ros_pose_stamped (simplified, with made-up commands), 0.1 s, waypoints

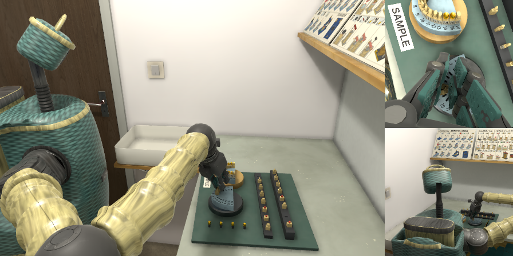R 629 -88 92, 29 35 -89, 78 -63 1, 12. Base. Camera 555 -885 646, -2 91 -40, 100 0 -4
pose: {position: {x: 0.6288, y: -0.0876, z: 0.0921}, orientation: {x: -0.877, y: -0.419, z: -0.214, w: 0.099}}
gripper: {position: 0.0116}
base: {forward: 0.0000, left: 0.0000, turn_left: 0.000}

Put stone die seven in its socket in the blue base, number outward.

pose: {position: {x: 0.6290, y: -0.0880, z: 0.0819}, orientation: {x: -0.877, y: -0.419, z: -0.213, w: 0.099}}
gripper: {position: 0.0000}
base: {forward: 0.0003, left: 0.0000, turn_left: 0.000}
